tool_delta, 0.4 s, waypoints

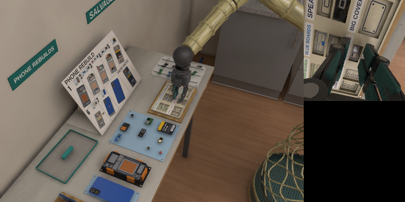R 132 1009 1060, 0 100 0, 92 0 -40, 26. Base. Camera 1904, 0 70 71, 100 0 0

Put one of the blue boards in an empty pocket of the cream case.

R617417477501509492501 B500500500
